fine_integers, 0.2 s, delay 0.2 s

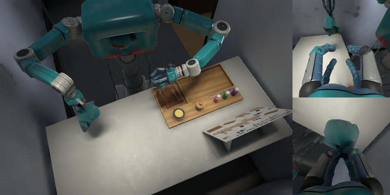R 494 -259 382, 2 1 -100, -5 -100 -1, 5, tips 0 -7 125, 10 0 124, 0 11 125, -9 0 124. L 408 136 357, -1 -96 -28, -70 -20 69, 40, tips 0 27 123, 27 0 123, 0 -26 123, -26 0 123. Base. Camera 993 62 1355, -44 1 -90, 16 99 -6
49362,-25941,38226,-31336,761,-272,491,0,-688,12523,989,0,12422,0,1143,12502,-919,0,12448,40784,13622,35679,17471,-7165,5305,3991,0,2683,12334,2655,0,12329,0,-2648,12332,-2647,0,12291,0,0,0

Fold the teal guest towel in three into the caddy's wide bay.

47759,-22632,42224,-30796,5594,-166,0,0,1551,11063,-1669,0,10553,0,-1777,10510,1841,0,10441,40897,12821,36081,17387,-7160,5364,3983,0,2681,12339,2645,0,12333,0,-2638,12336,-2721,0,12316,-6,0,5
